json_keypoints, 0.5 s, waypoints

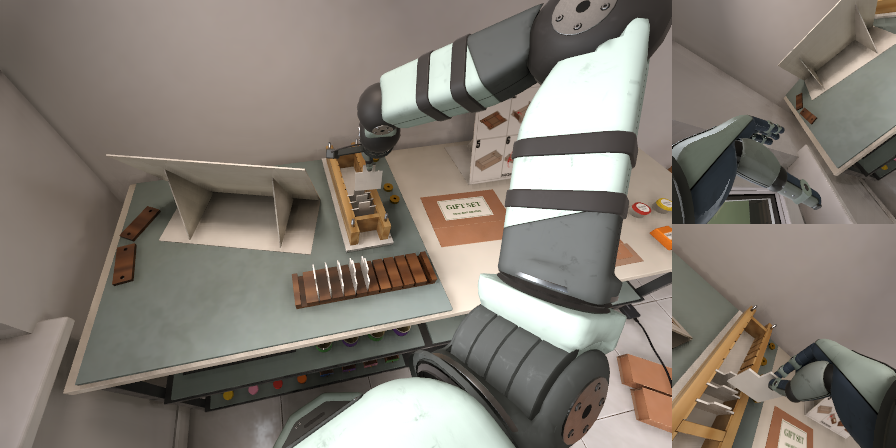R 519 -372 211, 1 -9 -100, 81 -58 6, 0, tips 13 34 104, 14 44 106, 5 38 53, -9 36 47. L 391 342 351, -1 0 -100, -97 25 1, 81, tips 13 10 103, 18 -89 104, 3 -89 105, -11 -90 102. Base. Head -31 53. Camera 117 -38 672, 51 -31 -80, -51 -86 0
{"right": {"points": [517.6, -362.1, 330.4, 510.9, -366.6, 210.2, 527.1, -378.3, 211.4], "thumb": [12.7, 33.9, 104.2], "index": [14.4, 44.4, 105.7], "middle": [5.3, 37.9, 52.6], "ring": [-8.6, 35.7, 47.2]}, "left": {"points": [391.7, 341.6, 470.7, 342.0, 354.4, 351.2, 439.5, 329.7, 350.3], "thumb": [12.6, 10.3, 103.3], "index": [17.8, -89.0, 104.3], "middle": [3.4, -89.5, 105.3], "ring": [-10.6, -90.1, 102.1]}, "base": [0.0, 0.0, 0.000], "head": [-0.540, 0.929]}

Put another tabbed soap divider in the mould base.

{"right": {"points": [566.1, -365.5, 302.1, 560.3, -371.1, 181.9, 578.5, -380.3, 183.2], "thumb": [13.5, 43.3, 100.8], "index": [15.8, 33.6, 101.6], "middle": [5.3, 38.0, 52.5]}, "left": {"points": [391.3, 341.7, 470.9, 341.6, 354.5, 351.3, 439.1, 329.8, 350.4]}, "base": [-0.2, -0.1, 0.001], "head": [-0.542, 0.928]}
